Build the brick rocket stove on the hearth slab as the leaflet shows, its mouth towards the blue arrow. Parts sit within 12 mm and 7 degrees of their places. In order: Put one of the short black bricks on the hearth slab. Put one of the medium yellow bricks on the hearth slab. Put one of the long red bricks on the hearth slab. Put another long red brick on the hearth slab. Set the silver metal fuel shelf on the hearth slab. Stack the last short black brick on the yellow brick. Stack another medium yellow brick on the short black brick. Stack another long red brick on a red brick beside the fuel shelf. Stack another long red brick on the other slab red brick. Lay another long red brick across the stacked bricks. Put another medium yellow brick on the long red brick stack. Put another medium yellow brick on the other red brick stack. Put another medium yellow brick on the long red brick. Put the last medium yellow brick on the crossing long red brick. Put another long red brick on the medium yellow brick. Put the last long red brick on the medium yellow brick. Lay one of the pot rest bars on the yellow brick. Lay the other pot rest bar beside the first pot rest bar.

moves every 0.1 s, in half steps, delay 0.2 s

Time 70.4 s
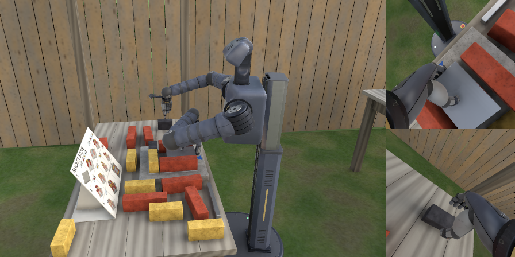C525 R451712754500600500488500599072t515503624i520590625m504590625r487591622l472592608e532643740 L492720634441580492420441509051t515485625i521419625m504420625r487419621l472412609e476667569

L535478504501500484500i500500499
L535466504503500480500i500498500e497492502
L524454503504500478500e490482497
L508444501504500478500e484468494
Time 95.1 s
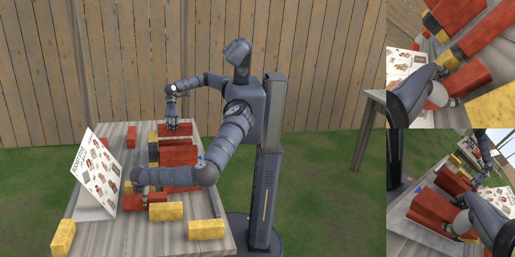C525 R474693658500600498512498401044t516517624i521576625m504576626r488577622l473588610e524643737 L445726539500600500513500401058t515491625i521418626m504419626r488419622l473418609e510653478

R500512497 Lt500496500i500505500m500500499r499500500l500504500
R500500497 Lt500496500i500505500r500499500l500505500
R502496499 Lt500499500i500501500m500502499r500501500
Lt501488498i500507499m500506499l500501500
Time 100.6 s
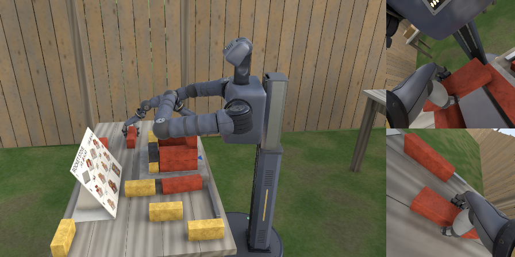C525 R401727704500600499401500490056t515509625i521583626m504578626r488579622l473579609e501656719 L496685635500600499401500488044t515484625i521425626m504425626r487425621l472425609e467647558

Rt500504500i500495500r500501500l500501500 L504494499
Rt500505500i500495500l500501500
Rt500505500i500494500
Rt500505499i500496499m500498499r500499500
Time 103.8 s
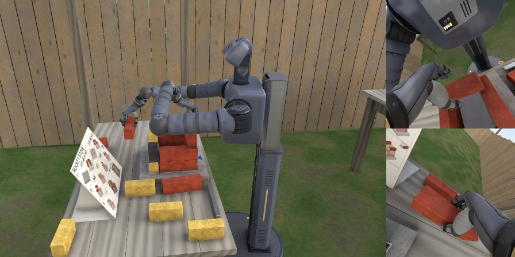C525 R407695675500600500401500489044t516517624i521576625m504576626r488575621l472574609e501658718 L494669625500600499404500473073t514497625i521410626m504410626r488410622l473408608e466638549

R550434415500498500500e479480488 L480500396500464500500
R554440417e478480486 L478504398500466500500
R561444417t498532491 L478510398500466500500
R567448418 L477514396498466501500e570502381
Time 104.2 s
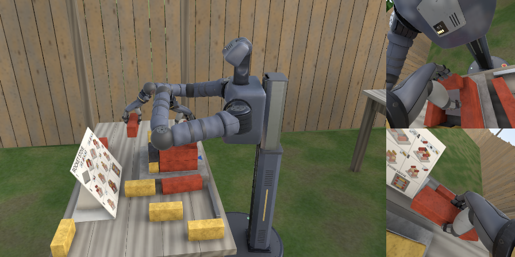C525 R416683656500600500401500488044t516517624i521576625m504576626r488576621l473574609e496655715 L489668603500600500414500448073t515497625i521410626m504410626r488410622l473408608e471639521

R573456420 L477518396498466501500e578498390
R578464427 L479522399499466498500e585498399
R579480436 L481526401500466500500
R572492446 L479530402498464501500
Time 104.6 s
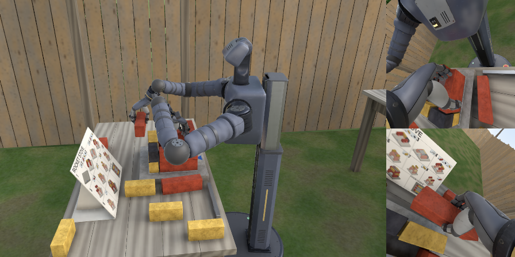C525 R430674639500600500401499488044t516517624i521576625m504576626r488576621l472575609e492653711 L484671580500600500430500428073t515497625i521410626m504410626r488410622l473408608e485640495

R553506464 L479534402498464501500
R534514478502498499500 L478538405500466500500
R516508491 L478542405500466500500
R506498498 L478546408498466501500
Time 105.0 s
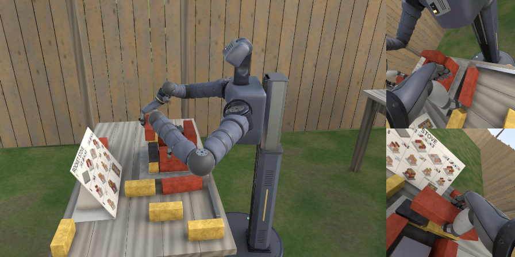C525 R444675629500600500401499488044t516517624i521576625m504576626r488576621l472575609e489654706 L479678559500600500452500412073t515497625i521410626m504410626r488410622l473408608e506640478

L480550411498466501500
Rt497532491i500482496m501491497r500497500 L483556414498466501500
L483564418498466501500
L484568426500466500500
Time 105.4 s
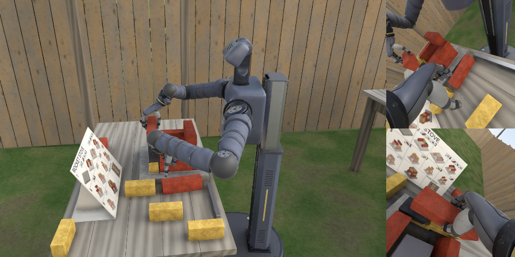C525 R445677629500600500401500488044t516517624i521576625m504576626r488576621l472575609e489655706 L474688540500600500475500403073t515497625i521410626m504410626r488410622l473408608e525638470

L487570438500468500500
L491568453498472501500
L497558472498478501500
L501542487500484503500
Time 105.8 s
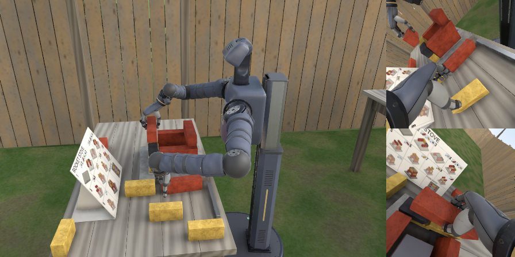C525 R445677628500600500401500488044t514516624i521575625m504576625r488576622l473575609e489655706 L471703525501600500500500400073t515497625i521410626m504410626r488410622l473408608e535635467

L502522496
L502506499500498500500
hold
hold
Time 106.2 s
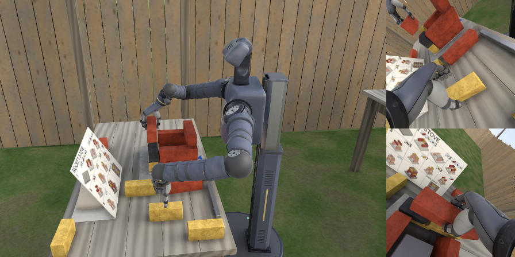C525 R445677629500600500401500488044t514516624i521575625m504576625r488576622l473575609e489655706 L470711522500600500509500400073t515497625i521410626m504410626r488410622l473408608e536635467

hold
Rt500532491i500483496l500498500
hold
L504496502
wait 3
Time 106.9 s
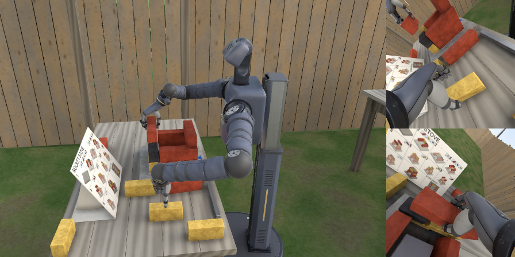C525 R445677629500600500401500488044t514516624i521575625m504576625r488576622l472576609e489655706 L470711523500600500509500400073t515497625i521410626m504410626r488410622l473408608e536635467

R503504498 L499518498t500497500i500504500m500505500r499504500l500505501
R504516495 L499540498l500505501
R502528496 L500558500501498502500t500497500m500505500r500505500l500504500
R502528499501500502500 L502564499t500497500i500504500m500505500r500505500l499500499
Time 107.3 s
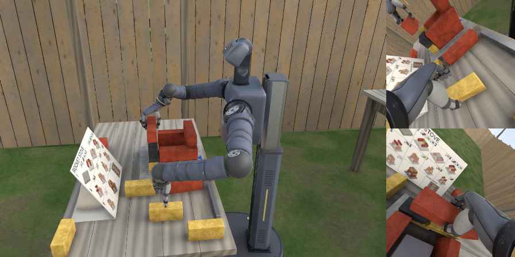C525 R445677628500600500401500488044t514517624i521576625m504576625r488576622l472576609e489656706 L470712523500600500509500400071t515497625i521411626m504410626r488410622l473410609e536636467

R503522500 L503552500t500497500i500504500m500505500r500505500l499498499
R503512500 L503534500t500497500i500504500m500505500r500505500l499497498
L503516500t500497500i500504500m500505500r500505500l499496498
R503494500 Lt500496500i500505500m500505500r500505500l499496498
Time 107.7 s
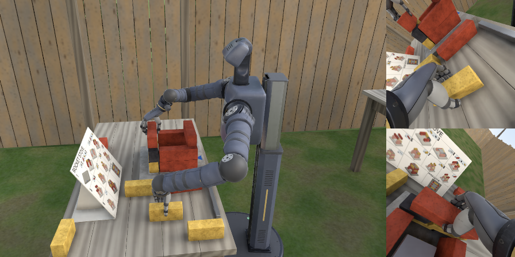C525 R445685628500600501401500487044t514516624i521575625m504576625r488576622l472576609e491660706 L470725523500600501510501401061t515493625i521416626m504417626r487417622l474418611e532640468

Li500505500m500506500r500505500l499492498
Lt500496500i500505500m500501500r500505500
Lt500496500i500506500r500500499
Lt500496500i500501500r500499500
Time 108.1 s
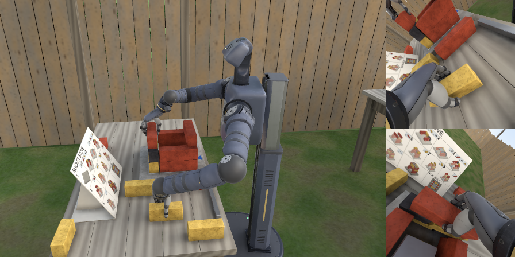C525 R445686628500600501401500488044t514517624i521576625m504576625r488576622l472576609e491660706 L470727523500600501510501401052t515489625i521421626m504422626r487422622l474416611e532641468

Lt500495500
Lt500499500
Lt501489499i499509499m500504499r500502500
Lt502478496i499516497m501508498r500503499l500501500
Rt501532491 Lt503469491i499520495m501511497r500505499
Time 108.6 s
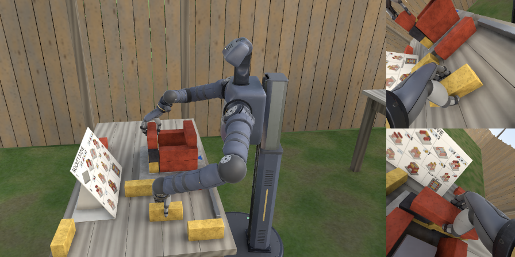C525 R445686628500600501401500488044t514517624i521576625m504576625r488576622l472576609e491660706 L470727523500600500510501401047t515485625i521423626m504422626r487422622l473410609e532641468

Lt502470492l500501500
R503500500t501525495i500487498m500493498r500497499l500498500 L503496500t502469491i499520495m500511497l500502501
Rt500508499i500496499m500497499r500499500l500499500 L503480505
R503498500t500499500i500501500m500501500r500501500l500501500 L505458514
Rt499498500i500502500m500502500r500502500l500503500 L501434529r501504499l500499500
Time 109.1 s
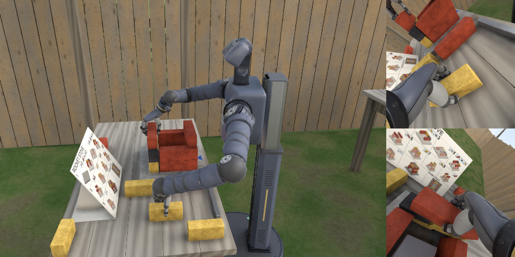C525 R445686628499600501401500487044t515516624i521576625m504576625r488576622l472576609e491660706 L470727523500600500510500401044t515483624i521424625m504423625r487423622l473411609e532641468

R501494502t499497500i500503500m500504500r500504500l500504500 L503412545
R501472502t499497500i500504500m500504500r500505500l500505500 L503402559
R499448506500502500500t500489499i500511500m500511500r500511500l500512500e487468499 L505404568500498500500
R496432522500506500500t501489500i500511500m500511500r500511500 L504408574
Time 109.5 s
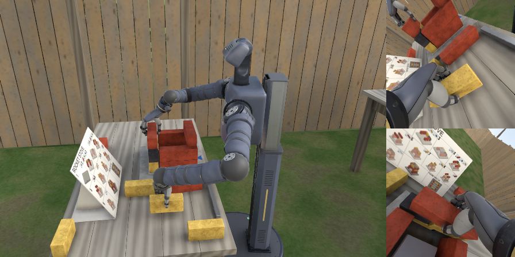C525 R445685628500600501401500487050t515513625i521578626m504578625r488578622l472578609e491660706 L471716528500600500510500401044t515483624i521424625m504424625r488424621l473412610e534638468

R491430546500512500500t501492500m500508500 L503410576
R484450578500516500500t500498500l500503499 L504414581e459500508
R476476601500520500500 L505418585
R473496610500522500500t500501500 L507420589
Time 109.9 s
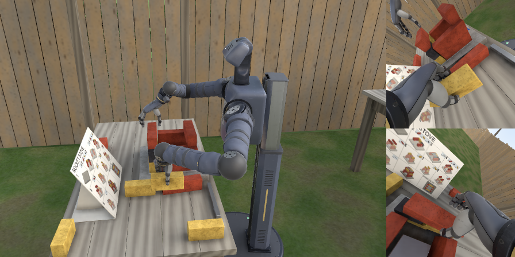C525 R444672632499600501400500492072t515503624i521589626m504590626r488590622l473590609e489653708 L471697543499600500511500401044t515483624i521424625m504424625r488424621l473412610e531637468

R474506612500522500500 L505422590502498499500
R475514609500522500500e556492554 L505424590
R475518609500522500500 L505428593
R475522609500520500500 L507432596
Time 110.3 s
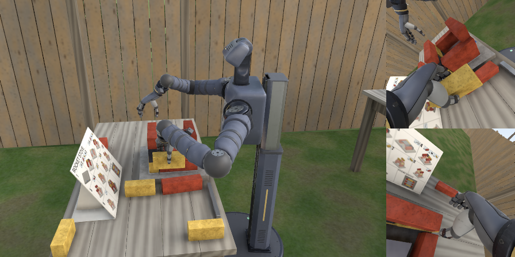C525 R438670655500600501400500507072t515503624i521590625m504590625r488591622l472592608e499651719 L472681561500600500511500401044t515483624i521424625m504424625r488424621l473412610e517638472

R475528606500520500500 L506436597
R475530606500522500500 L505442600
R476532604500522500500 L506448601
R476536604501522502500 L506460597502498499500t500469492i500520496r500503500
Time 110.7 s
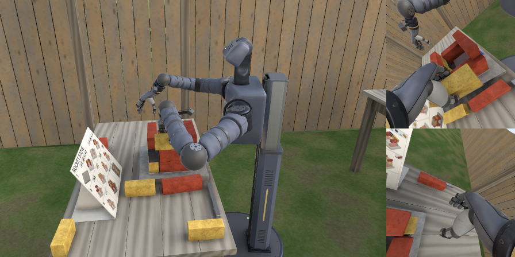C525 R432675678500600500403500523072t515503624i521590625m504590625r488591622l472592608e510650728 L473668581500600500512500401044t515483624i521424625m504424625r488424621l473412610e498636483

R477540602501522502500 L506476587
R478542600500522500500 L505496563
R477542598501522502500e516500508 L505510538e481498531
R477546595501520502500e511502505 L502508516e493500510
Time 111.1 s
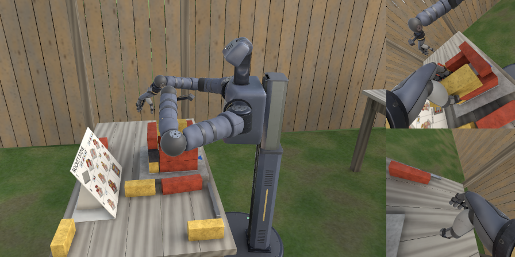C525 R426683700501600500408501538072t515503624i521590625m504590625r488591622l472592608e517651732 L474660602500600499513499401044t515483625i521424626m504424625r488423622l473412610e481633501

R477550595501520502500e504510499 Le498500501
R479556594500522500500e497512495
R478560590500522500500
R480558578501520502500
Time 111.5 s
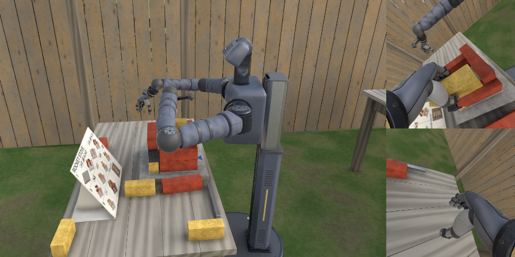C525 R421693721501600500415500552072t515503624i521590625m504590625r488591622l472592608e519652733 L474663607500600500513500401044t514483625i521425626m504424625r488423622l473412610e478633505

R485558565501518502500
R490550544501514502500
R495538523501508502500 L502494499
R500520510501504502500
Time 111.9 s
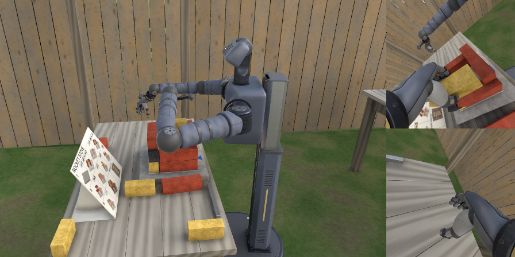C525 R417706739501600500424501564072t515503624i521590625m504590625r488591622l472592608e516656731 L474663607500600500513500401044t514483625i521425626m504424625r488423622l473412610e478633505

hold
hold
hold
hold
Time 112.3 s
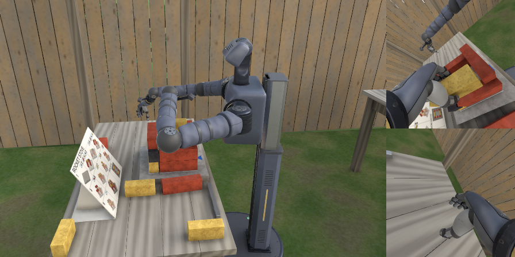C525 R416712742500600500426500567072t515503624i521590625m504590625r488591622l472592608e515658729 L474663607500600500513500401044t514483625i521425626m504424625r488423622l473412610e478633505

hold
R500498500
L502494499
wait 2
Lt502468491m500510498
hold
L499500498
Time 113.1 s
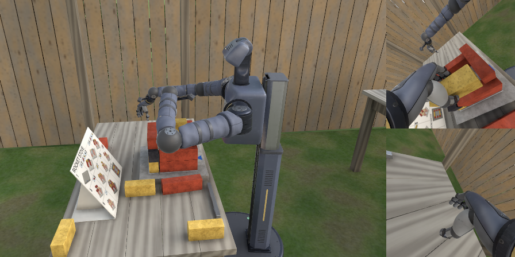C525 R416711742500600500426500567072t515503624i521590625m504590625r488591622l472592608e515658729 L474663607500600500513500401044t514483625i521425626m504424625r488423622l473412610e478633505

L498512497500498497500
L499528498
L500542500
L502550499
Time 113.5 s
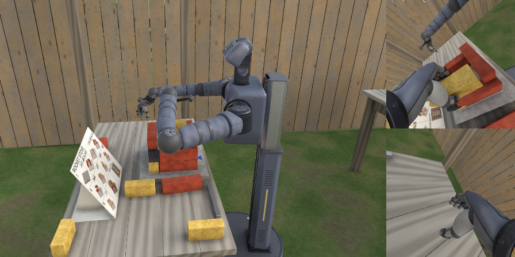C525 R416711742500600500426500567072t515503624i521590625m504590625r488591622l472592608e515658729 L474665607502600500514500401044t514483625i521425626m504424626r488423622l473412610e478634505

L502552499e507524493
L503552500e507526495
L503552500e507528495
L503542500e505522497
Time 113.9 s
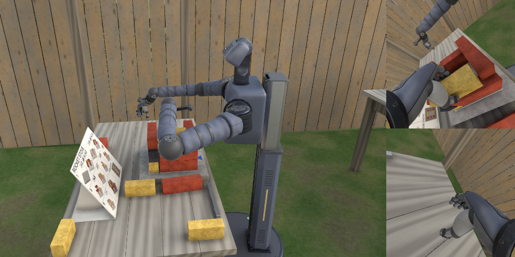C525 R416711742500600500426500567072t515503624i521590625m504590625r488591622l472592608e515657729 L473677607502600500514500401044t514483625i521425626m504424626r488423622l473412610e479640504

L502524499e503512498
L500508500e502504499
hold
hold
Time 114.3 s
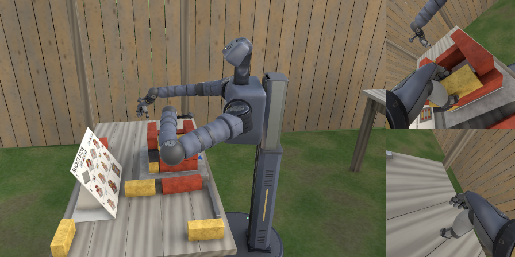C525 R416711742500600500426500567072t515503624i521590625m504590625r488591622l472592608e515657729 L473686607502600500514500401044t514483625i521425626m503424626r488423622l473412610e480645503

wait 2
L502502499t501484497i500510498m500505499r500502500
Lt499500500i500501500m500501500r500501500l500499500
Lt500501500i500498500m500498500r500498500
L502496499t500502500i500497500m500497500r500497500l500497499
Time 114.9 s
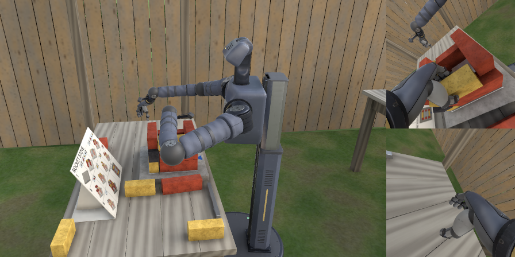C525 R416711742500600500426500567072t515503624i521590625m504590625r488591622l472592608e515657729 L473686607501600500514500401044t514484624i521424626m503424626r488423622l473412610e481645503

L502476499t500503500i500496500m500496500r500495500l500496499
L499448498t500507500i500493500m500493500r500492500l500493497
L493426493t501512500i500488500m500488500r500487500l500489495
L482416481t501509500m501491500r500491500
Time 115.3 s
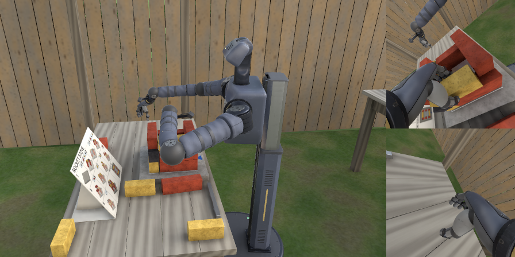C525 R416711742500600500426500567072t515503624i521590625m504590625r488591622l472592608e515657729 L474684606502600500514500401051t514487625i521421626m503421626r488420622l473409609e480645503

L463426462l499494497
L446446442t500501500l499500500
L435480431500500500500l500503501
L433508427l500502501e534504458
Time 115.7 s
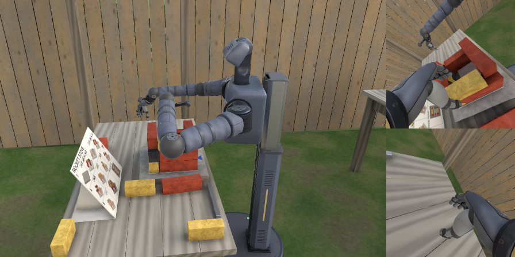C525 R416711742500600500426500567072t515503624i521590625m504590625r488591622l472592608e515657729 L470668602501600500514500401072t515497625i521410626m504410626r488409622l473400605e481637501

L434532429498500501500l500503501
L438548434l499502501
L441562439
L446568442
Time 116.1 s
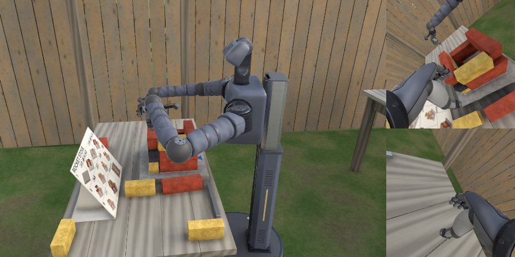C525 R416711742500600500426500567072t515503624i521590625m504590625r488591622l472592608e515657729 L456668587501600500513500401073t515497625i521409626m504410626r488409622l473406607e488637492

L453574448500500503500
L456580453
L462588458
L467590464e507526500
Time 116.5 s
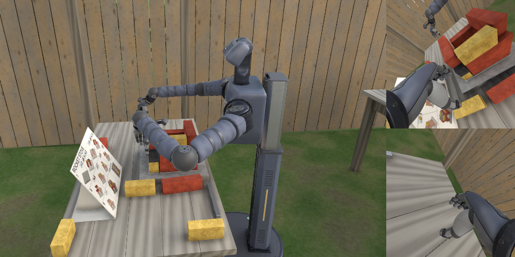C525 R416711742500600500426500567072t515503624i521590625m504590625r488591622l472592608e515657729 L444682575501600500513500401073t515497625i521409626m504410626r488409622l472408608e493644489

L476586473
L482578481
L492562489498502501500
L497544495
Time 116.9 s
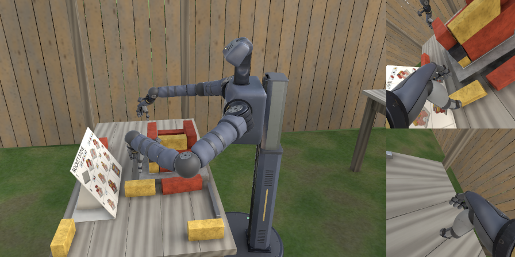C525 R416711742500600500426500567072t515503624i521590625m504590625r488591622l472592608e515658729 L437701567500600500513500401073t515497625i521409626m504410626r488409622l472407608e495650488

L500522500
L501508502
hold
L500498500
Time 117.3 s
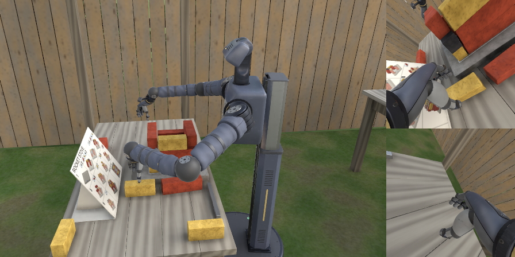C525 R416711742500600500426500567072t515503624i521590625m504590625r488591622l472592608e515657729 L436711566500600500512500401073t515497625i521409626m504410626r488409622l472407608e495654490

hold
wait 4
L497518500t500496500i500503500m500505500r500505500l500505501
L496540501
L498560501l500506501
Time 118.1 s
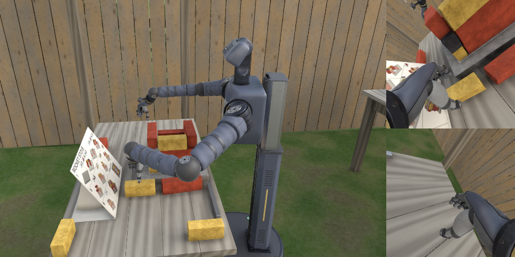C525 R416711742500600500426500567072t515503624i521590625m504590625r488591622l472592608e515657729 L436711566500600500512500401072t515497625i521409626m504410626r488409622l472408608e495654490

L500566500t500496500i500503500m500505500r500505500l500505500
L502554499i500503500m500505500r500505500l500505500e500516507
L502534499t500496500i500503500m500506500r500505500l500504500
L500514500t500496500i500503500m500506500r500505500l500505500
